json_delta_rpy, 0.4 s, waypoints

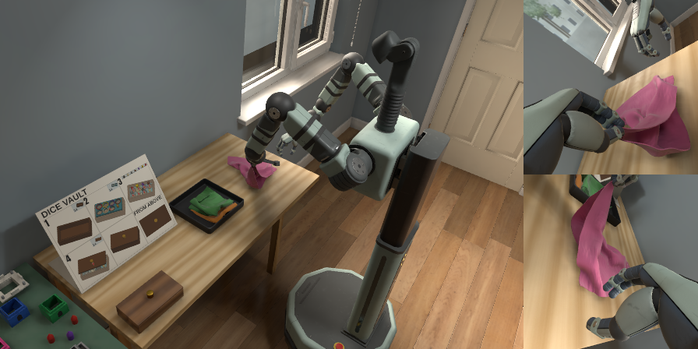R 489 -144 75, 3 7 -100, 64 76 7, 39, tips 12 14 104, 20 65 105, 5 65 105, -8 34 56. L 505 98 140, 16 -18 -97, -63 73 -24, 0, tips 13 -37 102, 19 -45 105, 6 -44 104, -9 -36 47. Base. Camera -263 1276 1194, 41 -67 -62, -82 -57 8

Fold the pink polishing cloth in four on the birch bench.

{"right": {"position": {"x": -1.9, "y": 6.6, "z": -4.9}, "grip": 0.49, "thumb": {"thumb_x": 0.1, "thumb_y": -0.3, "thumb_z": 0.0}, "index": {"index_x": 0.0, "index_y": 0.1, "index_z": 0.0}, "middle": {"middle_x": 0.0, "middle_y": 0.1, "middle_z": 0.0}, "ring": {"ring_x": 0.0, "ring_y": 0.2, "ring_z": -0.4}}, "left": {"position": {"x": -0.9, "y": 10.7, "z": -14.5}, "rotation": {"roll": 0.0, "pitch": -0.4, "yaw": 0.8}, "thumb": {"thumb_x": 1.4, "thumb_y": -9.3, "thumb_z": -4.3}, "index": {"index_x": -1.1, "index_y": 5.2, "index_z": -2.4}, "middle": {"middle_x": -0.4, "middle_y": 6.2, "middle_z": -3.3}, "ring": {"ring_x": 0.0, "ring_y": 0.0, "ring_z": -0.1}}, "base": {"forward": 0.3, "left": -0.2, "turn_left": 0.0}}
